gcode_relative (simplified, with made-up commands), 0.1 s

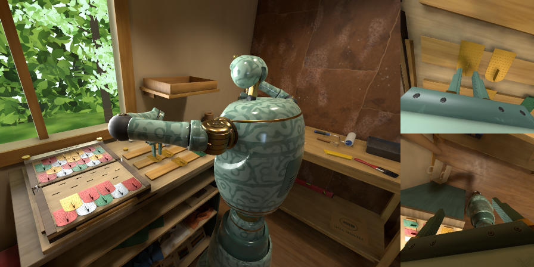R 337 -431 240, 0 1 -100, -86 -50 -1, 110. L 473 219 67, -1 1 -100, 1 -100 -1, 24. Base. Camera -266 687 567, 62 -68 -40, -72 -69 6

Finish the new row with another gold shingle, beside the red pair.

T2 G91 G1 X-0.5 Y0.2 Z-3.8
